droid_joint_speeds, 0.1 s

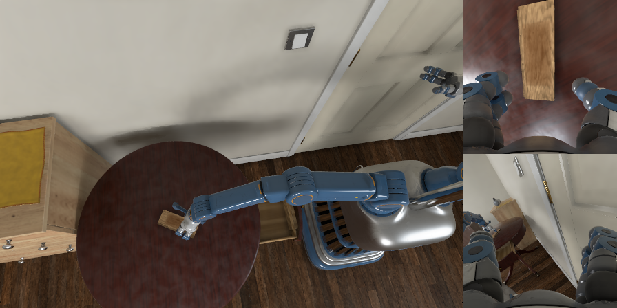R joints 3 7 -19 134 79 73 -32, 393 -113 1056, 39 92 -7, 82 -38 -43, 115, tips 0 -72 116, 15 70 117, -15 70 117. L joints 79 49 -19 44 14 45 57, 58 880 808, -3 39 -92, 85 -47 -23, 78, tips 0 52 115, 16 -48 118, -15 -49 117. Torso joints 70. Camera -98 735 1890, 36 -6 -93, -16 -99 0

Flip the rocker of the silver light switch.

[0.00, -0.01, 0.00, 0.01, 0.00, -0.01, 0.00, 0.00, 0.000, 0.000, 0.000, 0.000, 0.000, 0.000, 0.000, 0.000, 0.000, -0.28, -0.57, 0.01, 0.82, -0.06, -0.24, -0.09, 0.33, 0.000, 0.000, 0.000, 0.000, 0.000, 0.000, 0.000, 0.000, 0.000, 0.000]
